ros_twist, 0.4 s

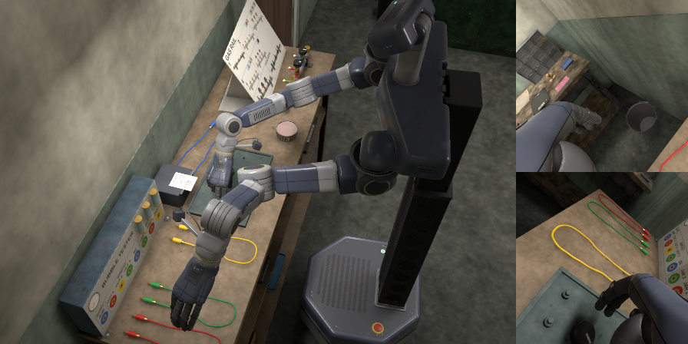R 525 102 61, 0 0 -100, 10 100 0, 47, tips 15 16 124, 23 78 126, 6 78 125, -10 40 66, -22 39 60. L 451 611 341, 0 -1 -100, -41 -91 1, 96, tips 15 12 123, 21 -106 124, 4 -106 125, -13 -107 122, -28 -104 102. Base. Camera 166 1071 1428, 16 -61 -78, -98 -21 -3

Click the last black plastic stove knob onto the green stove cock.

right_twist: {linear: {x: -0.003, y: 0.001, z: -0.075}, angular: {x: 0.02, y: -0.01, z: 0.00}}
right_gripper: {position: 0.037}
right_thumb: {thumb_x: 0.000, thumb_y: 0.015, thumb_z: 0.000}
right_index: {index_x: 0.000, index_y: -0.013, index_z: 0.000}
right_middle: {middle_x: 0.000, middle_y: -0.013, middle_z: 0.000}
right_ring: {ring_x: 0.000, ring_y: 0.000, ring_z: 0.000}
right_little: {little_x: 0.000, little_y: 0.000, little_z: 0.000}
left_twist: {linear: {x: 0.000, y: 0.000, z: 0.000}, angular: {x: 0.00, y: 0.00, z: 0.00}}
left_gripper: {position: 0.096}
left_thumb: {thumb_x: 0.000, thumb_y: 0.000, thumb_z: 0.000}
left_index: {index_x: 0.000, index_y: 0.000, index_z: 0.000}
left_middle: {middle_x: 0.000, middle_y: 0.000, middle_z: 0.000}
left_ring: {ring_x: 0.000, ring_y: 0.000, ring_z: 0.000}
left_little: {little_x: 0.000, little_y: 0.000, little_z: 0.000}
cmd_vel: {linear: {x: 0.000, y: 0.000}, angular: {z: 0.000}}
